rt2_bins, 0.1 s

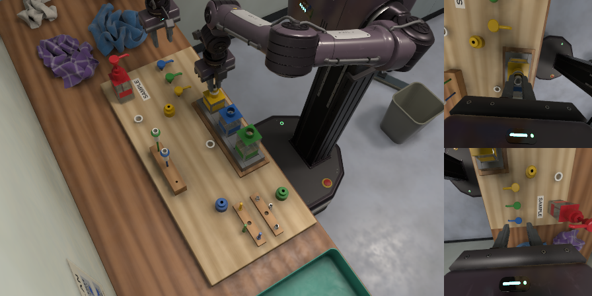R 454 -286 223, 0 0 -100, 100 1 0, 37. L 377 -96 163, 0 0 -100, -100 0 0, 16. Base. Camera 770 558 1168, -26 -40 -88, -86 50 3

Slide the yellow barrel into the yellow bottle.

0 128 128 128 128 128 128 170 127 128 126 128 128 128 233 128 128 128
